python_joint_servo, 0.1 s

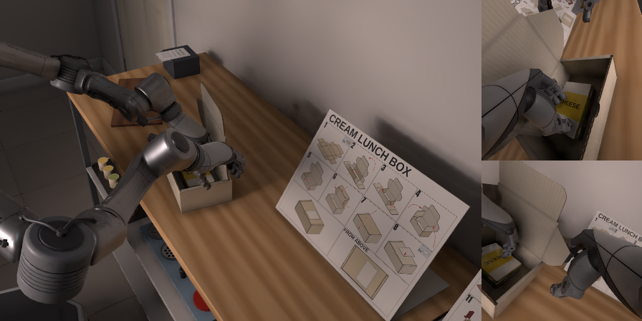R joints 52 62 -67 113 30 -42 70, 687 -186 144, 18 23 -96, 94 26 23, 58, tips 13 14 134, 24 91 136, 6 87 136, -11 87 131. L joints 49 26 -56 98 37 -67 31, 665 -10 57, 0 0 -100, -77 63 0, 41, tips 14 -23 134, 25 -80 135, 6 -79 135, -11 -80 131. Torso joints 730. Base. Camera 418 -1110 920, 26 75 -60, 94 -33 0
right.servo_j([0.905, 1.088, -1.168, 1.976, 0.520, -0.741, 1.221])
right.gripper.move(0.058)
right.move_thumb(0.013, 0.014, 0.134)
right.move_index(0.024, 0.091, 0.136)
right.move_middle(0.006, 0.087, 0.136)
right.move_ring(-0.011, 0.087, 0.131)
left.servo_j([0.852, 0.462, -0.972, 1.706, 0.647, -1.162, 0.546])
left.gripper.move(0.041)
left.move_thumb(0.014, -0.023, 0.134)
left.move_index(0.025, -0.080, 0.135)
left.move_middle(0.006, -0.079, 0.135)
left.move_ring(-0.011, -0.080, 0.131)
torso.move(0.730)
base.move(0.000, 0.000, 0.000)

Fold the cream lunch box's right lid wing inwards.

right.servo_j([0.707, 1.042, -1.046, 2.022, 0.227, -0.704, 1.354])
right.gripper.move(0.056)
right.move_thumb(0.013, 0.015, 0.135)
right.move_index(0.025, 0.086, 0.135)
right.move_ring(-0.011, 0.088, 0.131)
left.servo_j([0.844, 0.459, -0.977, 1.692, 0.643, -1.150, 0.541])
left.gripper.move(0.037)
left.move_thumb(0.015, -0.026, 0.134)
